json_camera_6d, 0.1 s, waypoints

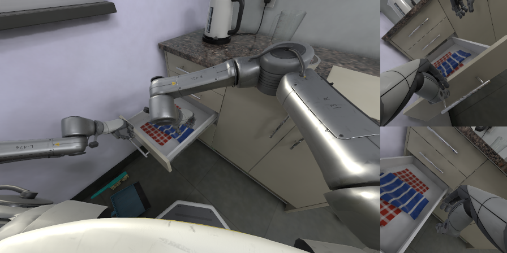R -35 8 601, 0 63 77, 56 -64 52, 40, tips 14 23 134, 25 79 136, 7 79 135, -12 79 131. L -331 52 685, 11 53 84, -69 65 -32, 3, tips 17 -41 133, 25 -60 135, 7 -61 135, -11 -62 131. Base. Camera 1157, 0 -63 -77
{"right": {"position": [-0.035, 0.008, 0.601], "rotation": [-0.828, -0.434, 0.355, 0.561, -0.641, 0.524], "gripper": 0.040, "thumb": [0.014, 0.023, 0.134], "index": [0.025, 0.079, 0.136], "middle": [0.007, 0.079, 0.135], "ring": [-0.012, 0.079, 0.131]}, "left": {"position": [-0.331, 0.052, 0.685], "rotation": [0.714, 0.546, -0.438, -0.692, 0.646, -0.323], "gripper": 0.003, "thumb": [0.017, -0.041, 0.133], "index": [0.025, -0.060, 0.135], "middle": [0.007, -0.061, 0.135], "ring": [-0.011, -0.062, 0.131]}, "base": [0.000, 0.000, 0.000]}

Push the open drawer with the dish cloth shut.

{"right": {"position": [-0.035, 0.008, 0.602], "rotation": [-0.828, -0.434, 0.356, 0.561, -0.641, 0.523], "gripper": 0.040, "thumb": [0.014, 0.023, 0.134], "index": [0.025, 0.079, 0.135], "middle": [0.007, 0.079, 0.135], "ring": [-0.012, 0.079, 0.131]}, "left": {"position": [-0.329, 0.070, 0.693], "rotation": [0.717, 0.539, -0.442, -0.689, 0.645, -0.331], "gripper": 0.003, "thumb": [0.016, -0.040, 0.133], "index": [0.024, -0.061, 0.135], "middle": [0.007, -0.061, 0.136], "ring": [-0.011, -0.061, 0.131]}, "base": [-0.001, 0.000, 0.002]}
